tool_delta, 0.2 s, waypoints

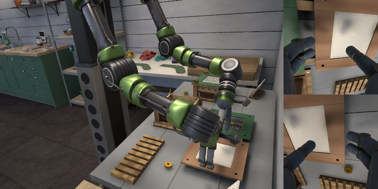R 179 478 539, 14 96 23, -50 27 -82, 54, tips 0 -36 146, 12 35 146, -12 35 146. L 264 475 676, -13 96 -23, -50 -26 -82, 54, tips 0 36 146, 12 -35 147, -12 -35 147. Base. Camera 565, -4 40 91, 99 10 0

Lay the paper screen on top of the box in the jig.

R499506537500500500501t500500500i500500500m500500500 L497489538500500500501t500500500i500500500m500500500 B500500500
